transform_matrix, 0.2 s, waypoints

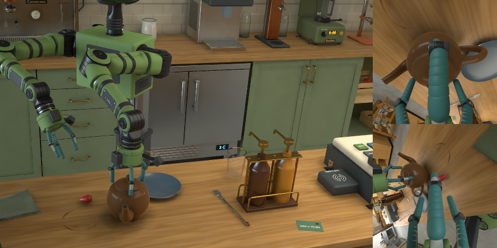R 512 120 169, 22 65 -73, 61 -67 -42, 64. L 491 357 109, 4 -1 -100, -77 -64 -3, 101. Camera 1703 1117 999, -82 -39 -42, -45 89 7
right matrix: 0.765 0.607 0.216 0.512 0.350 -0.673 0.652 0.120 0.541 -0.423 -0.727 0.169; gripper: 0.064
left matrix: 0.639 -0.768 0.043 0.491 -0.768 -0.640 -0.006 0.357 0.033 -0.029 -0.999 0.109; gripper: 0.101

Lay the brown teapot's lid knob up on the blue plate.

right matrix: 0.766 0.606 0.216 0.513 0.350 -0.675 0.650 0.120 0.539 -0.422 -0.729 0.168
left matrix: 0.639 -0.768 0.038 0.490 -0.768 -0.640 -0.023 0.355 0.042 -0.015 -0.999 0.105; gripper: 0.098
